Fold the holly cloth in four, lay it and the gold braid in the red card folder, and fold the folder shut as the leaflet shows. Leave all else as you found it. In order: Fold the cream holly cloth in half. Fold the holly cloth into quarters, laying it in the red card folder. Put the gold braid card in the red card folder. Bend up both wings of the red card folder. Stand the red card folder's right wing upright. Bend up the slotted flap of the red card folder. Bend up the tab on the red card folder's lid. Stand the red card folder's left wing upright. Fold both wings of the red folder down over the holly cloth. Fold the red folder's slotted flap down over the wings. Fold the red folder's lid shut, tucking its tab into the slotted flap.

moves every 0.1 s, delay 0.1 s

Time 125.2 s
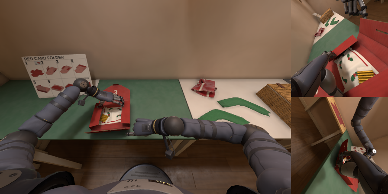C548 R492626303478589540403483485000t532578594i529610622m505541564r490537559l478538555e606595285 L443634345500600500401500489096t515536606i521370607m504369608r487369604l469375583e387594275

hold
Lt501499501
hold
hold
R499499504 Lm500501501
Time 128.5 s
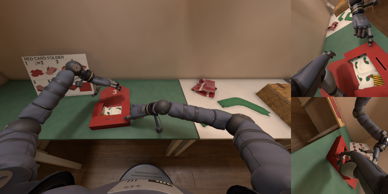C548 R486632329477589540403481484000t532578594i528611621m505541564r490537559l478538555e597591295 L440613359499600495407498463096t515537606i521370607m504370608r487369604l469375583e389587285

L494488521497483500500
Ri501492503 L494491522497483500500
L495495523497483500500
L496499525497483500500
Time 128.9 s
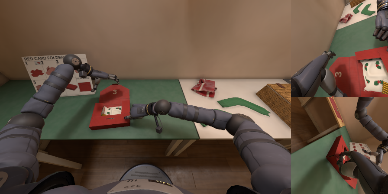C548 R486632329476589540403481484000t532578594i528610621m505541564r490537559l478538555e597591295 L437608368502600490420496441096t515537606i521370607m504370608r487369604l469375583e391585289

L498503527496483500500
Ri501493502 L499505528496483500500
L501508529497483499500
L503511530497483499500
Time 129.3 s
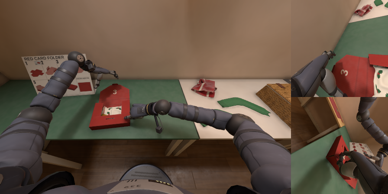C548 R486632329476589540403481484000t532578594i529610622m505541564r490537559l478538555e597591295 L436610379505599485437492423096t515537606i521370607m504370608r487369604l469375583e396583295

L505514531496482499500
Ri501492502 L506517532496483498500
L506520529497485498500
L506519524497488499500
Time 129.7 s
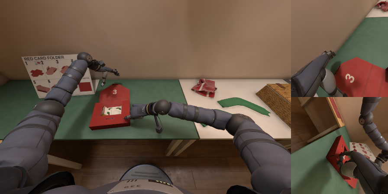C548 R486632329477589540403481485000t532578594i529610621m505541564r490537559l478538555e597592295 L438616392513597481458488410096t515537606i521370607m504370608r487369604l469375583e405582303

L504513515499492499500
L502505507500496500500
hold
Ri500492503 L500500500
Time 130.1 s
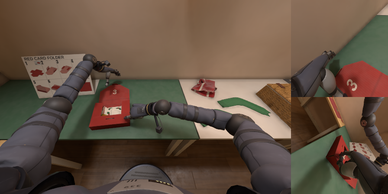C548 R486632329476589540403481485000t532578594i529610621m505541564r490537559l478538555e597592295 L440620397515597480468486406096t515537606i521370607m504370608r487369604l469375583e412581307

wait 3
L500500501
hold
L500500501
hold
hold
Lt500499501
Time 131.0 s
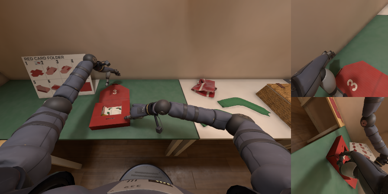C548 R486632329476589540403481484000t532578594i529610621m505541564r490537559l478538555e597592295 L440620397515597481468486406096t515537606i521370607m504370608r487369604l469375583e412581307

Ri501492502 Lt520486509i501497498m500498500
Lt551456509i502493495m500491500r499497499l499500500
Lt564424494i504490492m501486499r497492497l497501501
Lt543402471i504493494m501483495r496491497l494502502
Lt497404459i503494495m501487495r496493497l492501501
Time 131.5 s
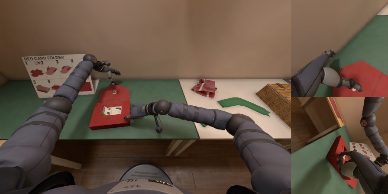C548 R486632329476589540403481485000t532578594i529610621m505541564r490537559l478538555e597592295 L440620397515597481468486406096t567495615i524363602m504360608r486365603l468375584e412581307

Lt472435471l494501501
Ri501492503 Lt477472488
Lt487492499i499509508m500505504r500501501
Lt498500502i498532516m500524515r501512509l500505504
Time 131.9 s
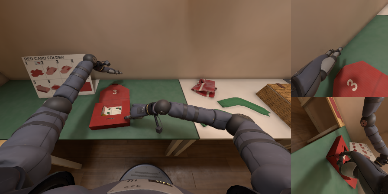C548 R486632329476589540403481485000t532578594i529610621m505541564r490537559l478538555e597592295 L440620397515597481468486406033t563399574i527357597m505347603r482358600l461378587e412581307

Lt501504504i497549510m500549515r503535514l503521512
Lt505505504i498548498m500554503r503549506l506539509
Lt503504503i499527494m500538495r503544498l506540501
Lm500517495r502527492l504529493
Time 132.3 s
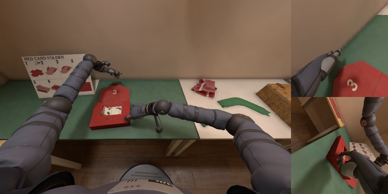C548 R486632329476589540403481485000t532578594i529610621m505541564r490537559l478538555e597592295 L440620397515597481468486406000t563402578i523408610m505396619r485394613l464402599e412581307

Lt500501501i500504498m500508497
Lr500505498l501506496
L500502501500499500500
L499508503500495500500
